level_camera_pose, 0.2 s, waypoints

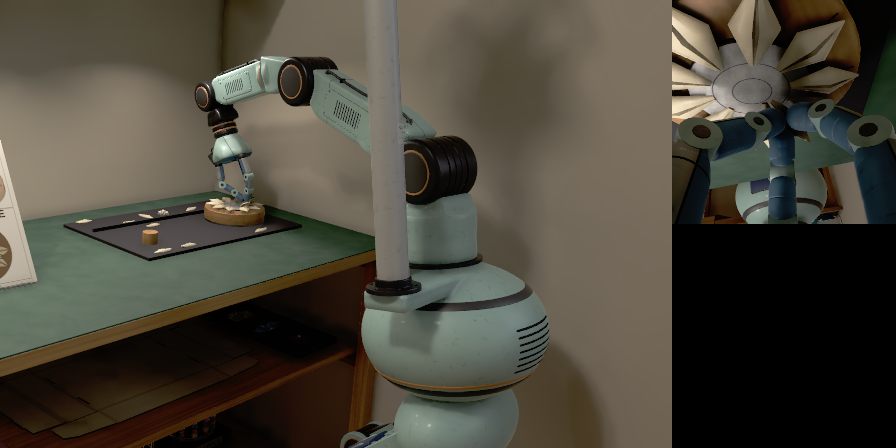R -180 452 1909, 36 90 -23, 93 -32 20, 5, tips 0 -8 145, 11 4 146, -10 4 146. Base. Camera 518, 2 25 97, 100 -9 0
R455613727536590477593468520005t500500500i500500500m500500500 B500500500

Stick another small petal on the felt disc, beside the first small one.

R455614727536590477593468520000i496499498m504499499
